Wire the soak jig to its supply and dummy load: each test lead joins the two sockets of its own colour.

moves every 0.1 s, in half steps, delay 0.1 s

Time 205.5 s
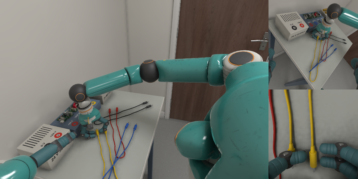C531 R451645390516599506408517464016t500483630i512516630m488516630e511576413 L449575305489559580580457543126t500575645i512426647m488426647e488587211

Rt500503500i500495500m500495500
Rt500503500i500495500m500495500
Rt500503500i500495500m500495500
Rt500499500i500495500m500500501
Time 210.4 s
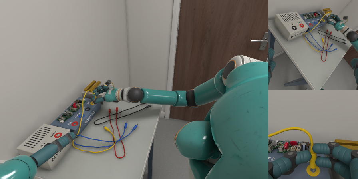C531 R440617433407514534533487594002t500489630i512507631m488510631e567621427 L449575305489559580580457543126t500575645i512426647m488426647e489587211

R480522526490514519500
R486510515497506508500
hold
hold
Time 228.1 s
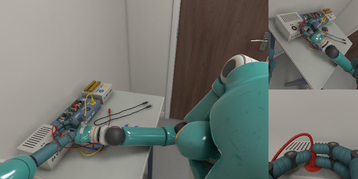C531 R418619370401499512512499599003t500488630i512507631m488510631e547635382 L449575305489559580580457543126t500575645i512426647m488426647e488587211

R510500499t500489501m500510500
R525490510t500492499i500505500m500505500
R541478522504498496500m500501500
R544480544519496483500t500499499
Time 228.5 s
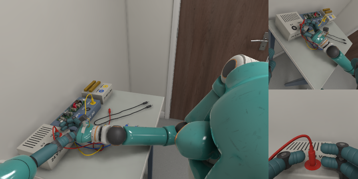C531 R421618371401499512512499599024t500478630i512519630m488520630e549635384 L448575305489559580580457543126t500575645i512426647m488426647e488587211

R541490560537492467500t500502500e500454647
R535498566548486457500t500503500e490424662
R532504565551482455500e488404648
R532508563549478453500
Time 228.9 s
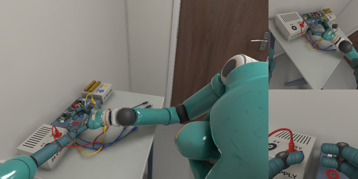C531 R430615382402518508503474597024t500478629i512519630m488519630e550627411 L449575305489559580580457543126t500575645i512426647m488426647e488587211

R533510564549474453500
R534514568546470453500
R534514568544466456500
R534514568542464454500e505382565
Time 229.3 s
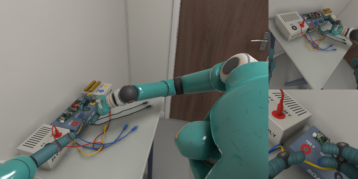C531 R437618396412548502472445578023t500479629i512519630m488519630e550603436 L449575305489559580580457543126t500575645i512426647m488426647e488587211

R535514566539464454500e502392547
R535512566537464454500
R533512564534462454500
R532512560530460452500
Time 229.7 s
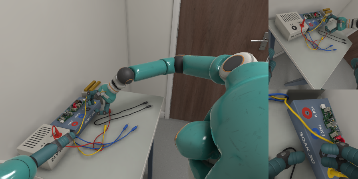C531 R445622411432574500435440547022t500479629i512519630m488519630e550580447 L449575305489559580580457543126t500575645i512426647m488426647e488587211

R529510557524460452500
R527510554520460450500
R526510550517460450500
R521510548511458450500
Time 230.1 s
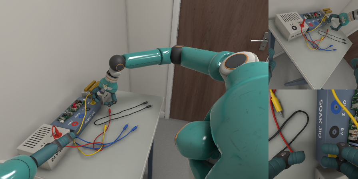C531 R453625424462593501408463514022t500479629i512519630m488519630e546571447 L449575305489559580580457543126t500575645i512426647m488426647e488587211

R520510546505462452500
R518516538501472465500
R513520529500482479500
R506514516501490489500
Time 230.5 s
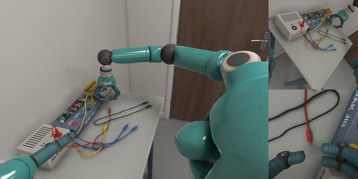C531 R458628434495600499401495486022t500479629i512519630m488519630e535568441 L448575305489559580580457543126t500575645i512426647m488426647e488587211

hold
hold
hold
R502510487
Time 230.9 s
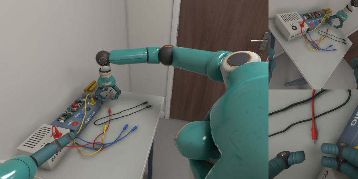C531 R459629436500600499402500482022t500479629i512519630m488519630e534569440 L449575305489559580580457543126t500575645i512426647m488426647e488587211

R506518473501500501500
R504530472
R503538479
R501546486500498500500
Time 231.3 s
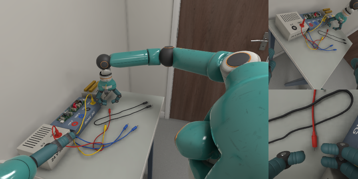C531 R460633432499600500402499482022t500479629i512519630m488519630e534571440 L449575305489559580580457543126t500575645i512426647m488426647e488587211

R502548493
R500538497500500500500
R500526500
R500518500
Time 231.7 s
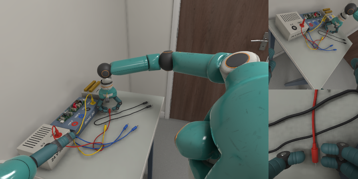C531 R460643429500600500402500481022t500479629i512519630m488519630e534575439 L448575305489559580580457543126t500575645i512426647m488426647e488587211

R500512500
R500506500
hold
hold
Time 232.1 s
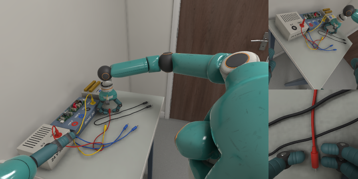C531 R460645429499600500402499481022t500479629i512519630m488519630e534577438 L449575305489559580580457543126t500575645i512426647m488426647e488587211

hold
Rt500504500i500495500m500495500
hold
Rm500495500
Rt500503500i500495500m500495500
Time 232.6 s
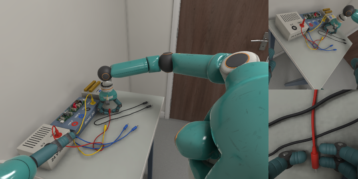C531 R460645429499600500402500481017t500482629i512516630m488516630e534577438 L449575305489559580580457543126t500575645i512426647m488426647e488587211

Ri500495500m500495500
Rt500503500m500495500
Rt500504500i500495500m500495500
Rt500501500i500495500m500499500
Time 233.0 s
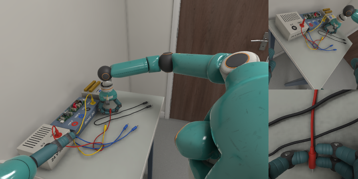C531 R460645429499600500402500481008t500485629i512511630m488510631e534577438 L449575305489559580580457543126t500575645i512426647m488426647e488587211

Rt500498500i500495500m500501500
Rt500504498i500498499m500496498
Rt500514492i500491494m500488493
Rt500521486i500485489m500482489
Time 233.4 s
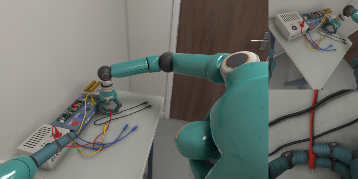C531 R460645429499600500402500481006t500485629i512508631m488510631e534577438 L448575305489559580580457543126t500575645i512426647m488426647e488587211

Rt500522483i500483487m500480487
Rt500522484i500483488
hold
Ri500483488
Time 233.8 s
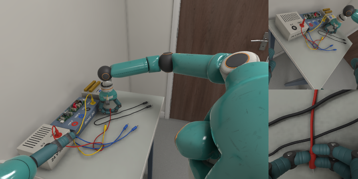C531 R460645429499600500402500481002t500488629i512507629m488509630e534577438 L449575305489559580580457543126t500575645i512426647m488426647e488587211

Rt500522483i500482488m500480487
R497484497501502501500
R495456488500508506500e505474509
R490440480498522515500
R485444471495544531500
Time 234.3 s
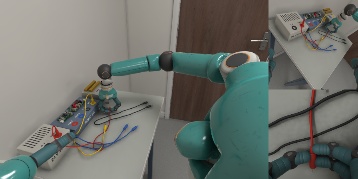C531 R459641428498600500401498484002t500488629i512507630m488509631e534575439 L448575305489559580580457543126t500575645i512426647m488426647e488587211

R482460465491558541500
R476466465486562545500
R472472463481560544500
R467476460478558544500
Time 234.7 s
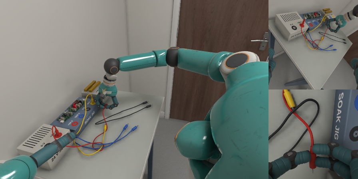C531 R455631422471596501407471522002t500488629i512507630m488509631e543573445 L449575305489559580580457543126t500575645i512426647m488426647e489587211

R464476460473558545500
R464478460472554547500
R464482460468550548500
R461484460466546549500
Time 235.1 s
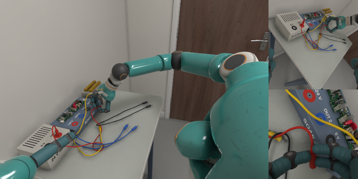C531 R446625413441581503439453564002t500488629i512507630m488509631e547579446 L449575305489559580580457543126t500575645i512426647m488426647e488587211

R461484462465542550500
R462486464463536555500
R464488465462530556500
R465490470462524556500
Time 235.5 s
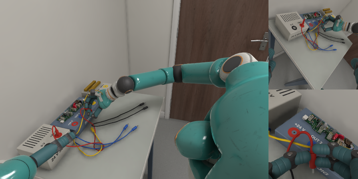C531 R438621404417555507480459589002t500488629i512507630m488509631e549596440 L448575305489559580580457543126t500575645i512426647m488426647e488587211

R465492473460518557500
R465494473460510557500
R466502477468506548500e514588404
R464510484480502531500e497554422
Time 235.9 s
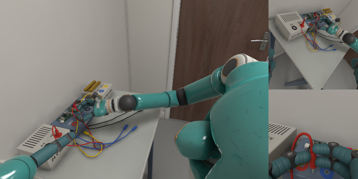C531 R431618399403523508503482598002t500488629i512507630m488509631e554620423 L449575305489559580580457543126t500575645i512426647m488426647e488587211

R471512488491500516500
R486506494497500505500
hold
hold
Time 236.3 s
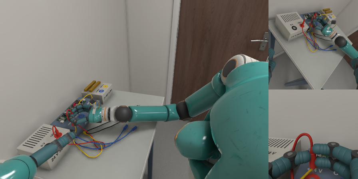C531 R424619395400505507507496600002t500488629i512507630m488509631e553628411 L448575305489559580580457543126t500575645i512426647m488426647e488587211

hold
R500502500
R500506500
R501510499499500501500
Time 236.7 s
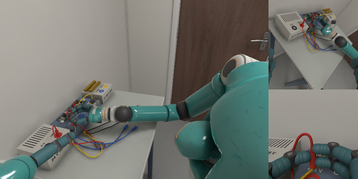C531 R424619395400505507507496600002t500488629i512507630m488509631e553628411 L448575305489559580580457543126t500575645i512426647m488426647e488587211

R501510499
R500510497
R500512500
R500512500
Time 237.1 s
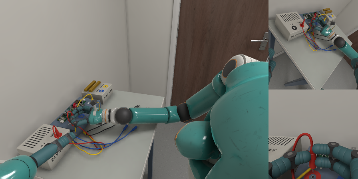C531 R424621395400504507507497600002t500488629i512507630m488509631e554629409 L449575305489559580580457543126t500575645i512426647m488426647e488587211

R500510500
R500510500
R500510500
R500506500
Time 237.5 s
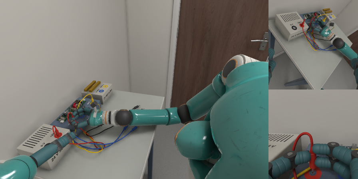C531 R424624395400504507507497600002t500488629i512507630m488509631e555630408 L449575305489559580580457543126t500575645i512426647m488426647e488587211

hold
hold
R501512501
R501520501
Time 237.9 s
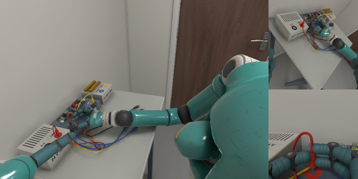C531 R424624395400504507507497600002t500488629i512507630m488509631e555631407 L449575305489559580580457543126t500575645i512426647m488426647e488587211

R503524500
R503526500
R501528501
R501530501
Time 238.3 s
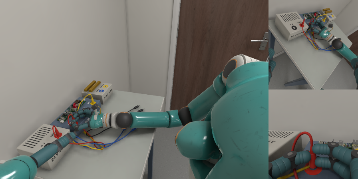C531 R425626395400503507507497600002t500488629i512507630m488509631e555632405 L449575305489559580580457543126t500575645i512426647m488426647e489587211

hold
hold
R500532503
R500534503
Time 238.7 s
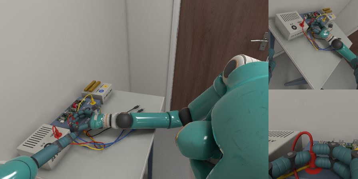C531 R425627395400503507507497600002t500488629i512507630m488509631e555632404 L449576305489559580580457543126t500575645i512426647m488426647e489587211

R501536504
R501538504
hold
hold
hold
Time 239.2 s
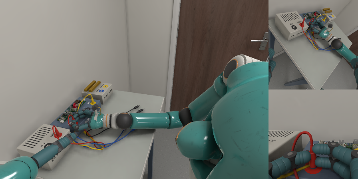C531 R425627395400502506506497600002t500488629i512507630m488509631e555632404 L449575305489559580580457543126t500575645i512426647m488426647e489588211

R500522503
R501508501
R500498503e501494516
R500488503
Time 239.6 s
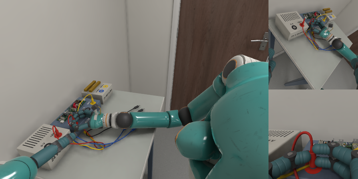C531 R425627395400504507507497600002t500488629i512507630m488509631e555632405 L449576305489559580580457543126t500575645i512426647m488426647e488588211

R501480501
R500472500t500523482i500481487m500479486
R500464500
R503470500
